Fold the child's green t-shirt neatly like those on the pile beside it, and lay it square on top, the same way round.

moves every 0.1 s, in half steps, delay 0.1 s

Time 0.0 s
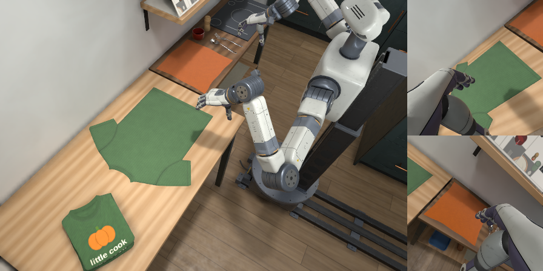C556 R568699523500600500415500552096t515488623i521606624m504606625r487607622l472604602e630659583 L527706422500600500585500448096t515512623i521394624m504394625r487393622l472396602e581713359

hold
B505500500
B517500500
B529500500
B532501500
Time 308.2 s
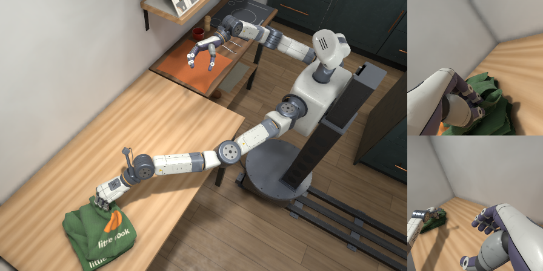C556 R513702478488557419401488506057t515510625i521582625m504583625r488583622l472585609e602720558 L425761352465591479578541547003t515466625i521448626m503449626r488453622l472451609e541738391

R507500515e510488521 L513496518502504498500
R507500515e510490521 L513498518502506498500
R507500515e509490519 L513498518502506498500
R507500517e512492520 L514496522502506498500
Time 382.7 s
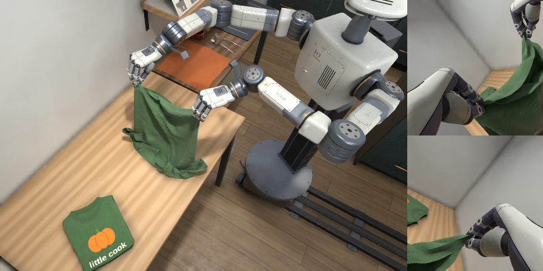C556 R452690438463588469432452444000t517540626i524554626m506551627r487547622l473548609e531678534 L509690406455588483582548531000t515463625i521448626m504448626r488453622l473451610e609660360

R476454455492500512500 L486454456494500513500
R477452457491502510500 L486452456496500513500
R477450459491502510500 L489452457496500513500e518486487
R479452459492500512500 L488452455496498513500e518482489
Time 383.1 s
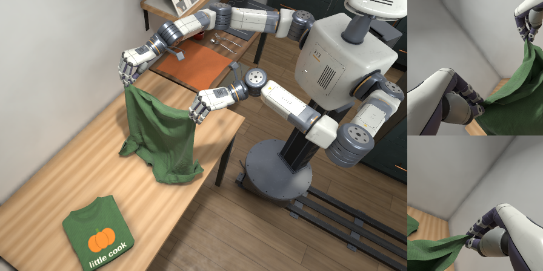C556 R447681429456583464436444448000t517540626i524554626m506551627r487547622l473548609e530675524 L506681396447582480577557529000t515462625i521448626m504448626r488453622l473451610e613658357

R479450461492500512500 L489450459494500513500
R480450463491500510500 L489452461496500513500
R482452464491502510500 L490452463496500511500
R482454464492502512500 L492454463496500511500
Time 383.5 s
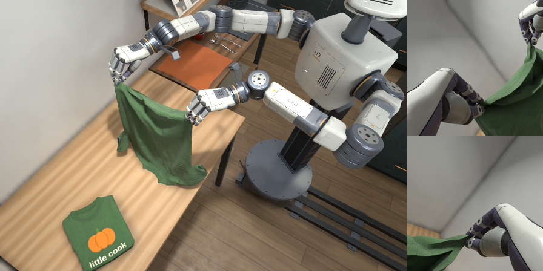C556 R442669420450577459441436452000t517540626i524554626m506551627r487547622l473548609e530670512 L503669386439576478571565527000t515462625i521448626m504448626r488453622l473451610e617655354

R483456468491500510500 L492454467496500511500
R485456470491500510500 L493456469496500511500
R487458472493500509500 L493460473496500511500e510488496
R485460472495502507500 L493462473496500511500
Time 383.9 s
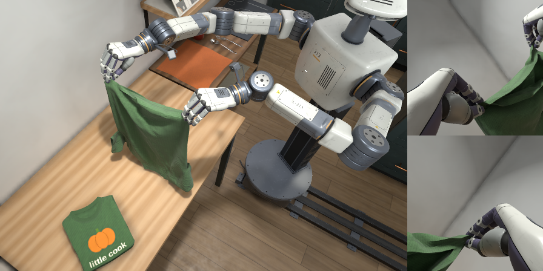C556 R438660413445571455445429456000t517541626i524554626m506551627r487547622l473548609e531667503 L501660380434571475566571525000t515462625i521447626m504448626r488453622l473451610e619654353

R486462476493502507500 L494464475497500509500
R490468477493500507500 L496468476497500507500
R491472481495500507500 L496472478497500507500
R491474483497500505500 L495476485497500507500
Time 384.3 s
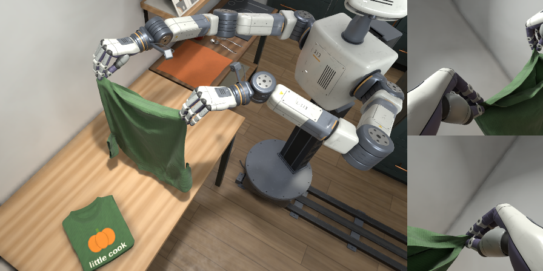C556 R436652408442566453448425459000t517541626i524554626m506551627r487547622l473548609e534662494 L499652374430566474562575523000t515462625i521447626m504448626r488453622l473451610e621653352

R494484491 L496484490
R497494496
hold
hold
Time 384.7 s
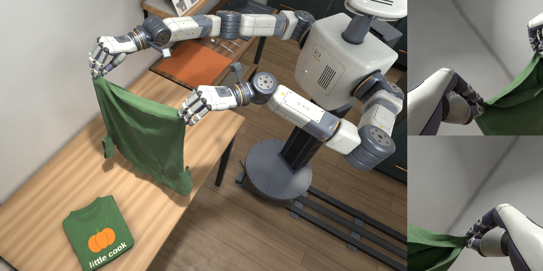C556 R435650406441565452450424460000t517541626i524554626m506551627r487547622l473548609e535661490 L499650372428564473560577523000t515462625i521447626m504448626r488453622l473451610e621652352

hold
hold
hold
hold
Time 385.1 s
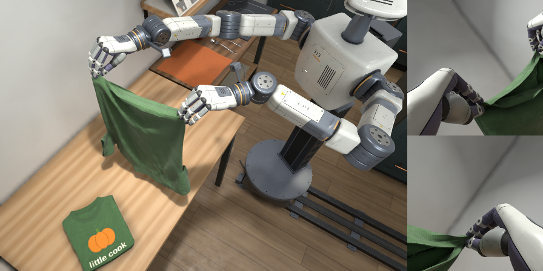C556 R434650406440565452450424460000t517541626i524554626m506551627r487547622l473548609e535661490 L499650373428564473560577523000t515462625i521447626m504448626r488453622l473451610e621652352

hold
hold
hold
hold
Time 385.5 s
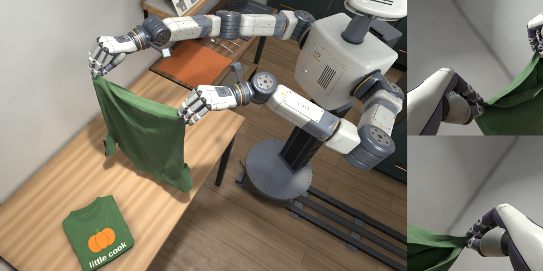C556 R434650406440565452450424460000t517541626i524554626m506551627r487547622l473548609e535661490 L499650373428564473560577523000t515462625i521447626m504448626r488453622l473451610e621652352

hold
hold
hold
hold
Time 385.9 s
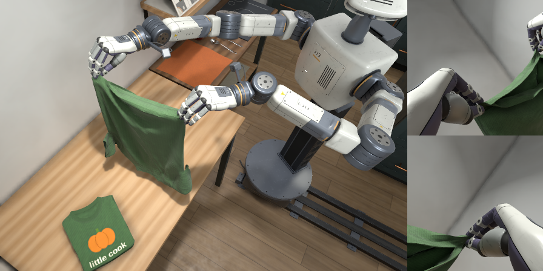C556 R434650406440565452450424460000t517541626i524554626m506551627r487547622l473548609e535661490 L499650373428564473560577523000t515462625i521447626m504448626r488453622l473451610e621652352

hold
hold
R500510500 L502510502
R500522500502502498500 L502522502502500498500
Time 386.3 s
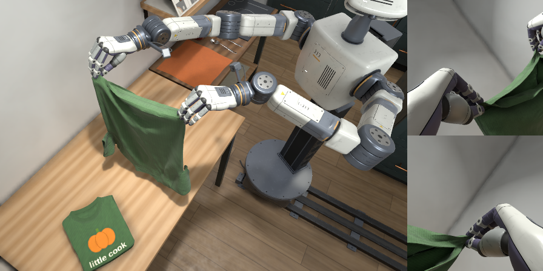C556 R434650406440565452450424460000t517541626i524554626m506551627r487547622l473548609e535661490 L499650373428564473560577523000t515462625i521447626m504448626r488453622l473451610e621653352

R500532502 L503532504501500496500
R502534502502502498500 L503532504501500496500
R503538504502500498500 L503536506501502496500e501508496
R503538508501500496500 L503538508501502496500e501510496
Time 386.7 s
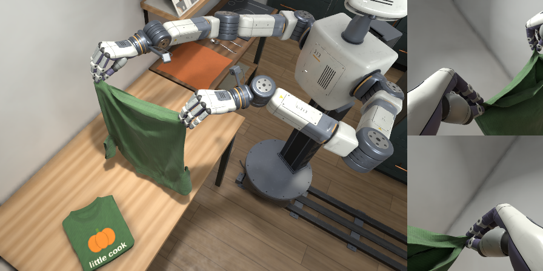C556 R435656406441566454448425459000t517541626i524554626m506551627r487547622l473548609e533665494 L499656373430566474562575523000t515462625i521447626m504448626r488453622l473451610e621655351

R506538511503502495500 L506540511501500496500e501512496
R507540515503502495500 L509542517501500496500e501516496
R509540519503502495500 L510540523501502496500e498514498
R510544525503502495500 L513542526501502494500e498514498
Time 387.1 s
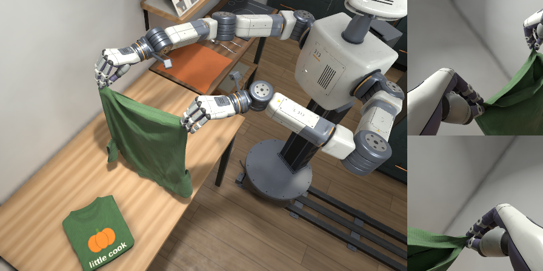C556 R436663408442568455446427459000t517541626i524554626m506551627r487547622l473548609e532668498 L500664376431568475564573524000t515462625i521447626m504448626r488453622l473451610e621657351

R513540530503502495500 L515540532503502493500e494512501
R516542534503502495500 L516540536503500493500e496510501
R516540536503502495500 L517542540501500494500e492512503
R516542538503502495500 L517544542501502494500e492512503
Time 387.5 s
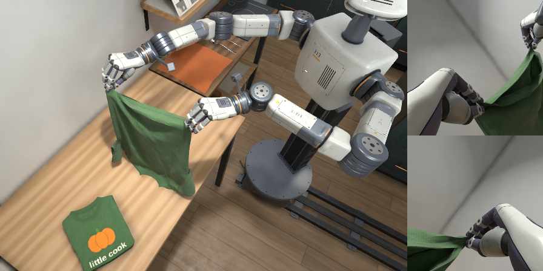C556 R439673415444572458442430458000t517541626i524554626m506551627r487547622l473548609e530676510 L504673383434572477568570524000t515462625i521447626m504448626r488453622l473451610e620661351

R516542538503502495500 L519542543503502493500e492510503
R519544539505502495500 L519540543503502493500
R519544539505502493500 L519540543503502493500
R517540540503502493500 L517542544501502494500
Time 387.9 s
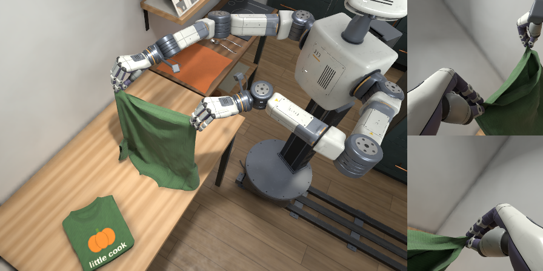C556 R442682423446574461439433457000t517541626i524554626m506551627r487547622l473548609e530681520 L508682392437575479571566524000t515462625i521447626m504448626r488453622l473451610e618663352

R517542540503502493500 L517542544501500494500
R517540540503502495500 L517542544503500493500
R517540540505502495500 L519540543503502493500e486510511
R517538540505502495500 L519538541501502494500e484506513
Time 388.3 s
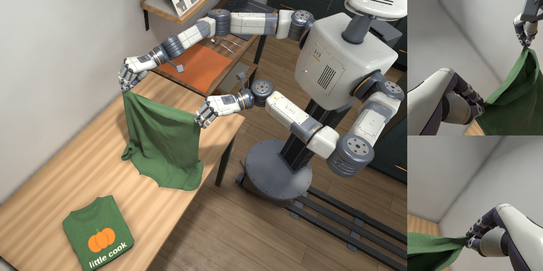C556 R446691432448577464436437457000t517541626i524554626m506551627r487547622l473548609e531685529 L512691401440578480574563525000t515462625i521448626m504448626r488453622l473451610e615667354

R516538538503502493500 L519536539501502494500e482508515
R514538538503502493500 L517536540503502493500e482512515
R514536536503502495500 L514534538503502493500
R514534534503502495500 L514534538501500494500
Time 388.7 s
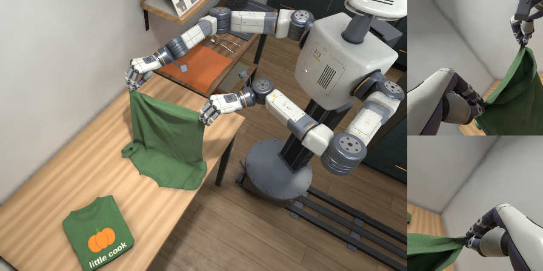C556 R449698439450580466433440456000t517541626i524554626m506551627r487547622l473548609e533687535 L515698408443580482576560524000t515462625i521448626m504448626r488453622l473451610e612668356

R513532532503502495500 L516532534501500494500
R513530530503502495500 L516532534
R513528530503502495500 L513528530501502496500
R511526527503502495500 L511526531501502496500
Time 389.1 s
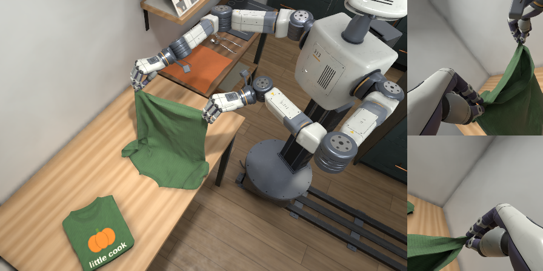C556 R452705446452582469431443456000t517541626i524554626m506551627r487547622l473548609e535689542 L519705415446582483579557525000t515462625i521448626m504448626r488453622l473451610e609671359

R508524525 L511524527501500496500
R510522523502500498500 L510522525501500496500e489506510
R510518523502502498500 L510520523e489504510
R509518517504502497500 L510516521502502498500e491506508
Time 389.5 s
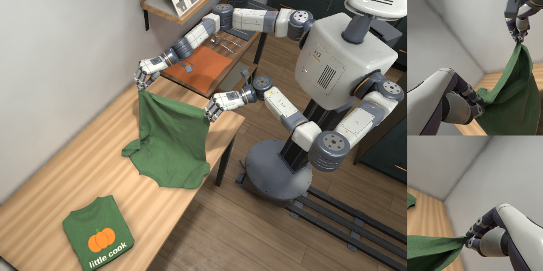C556 R454710451454584471429445456000t517541626i524554626m506551627r487547622l473548609e537690547 L521710421448584484580554525000t515462625i521448626m504448626r488453622l473451610e606674362

R504512512 L506510511e495504505
hold
L500500500
hold
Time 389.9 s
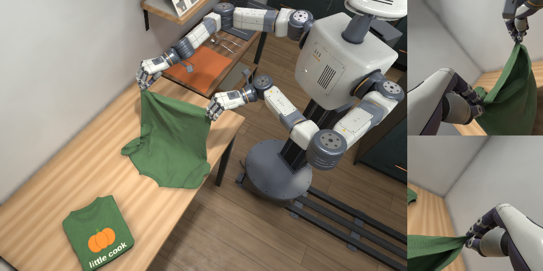C556 R455712454454585473428447455000t517541626i524554626m506551627r487547622l473548609e538690549 L522712424449585485581553524000t515462625i521448626m504448626r488453622l473451610e605675363

hold
hold
hold
hold
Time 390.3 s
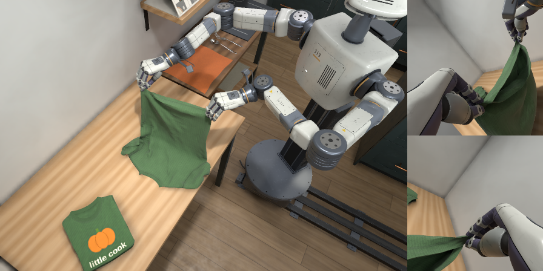C556 R455712454454585473428447455000t517541626i524554626m506551627r487547622l473548609e538690549 L522712424449585485581553524000t515462625i521448626m504448626r488453622l473451610e605675363

hold
hold
hold
hold
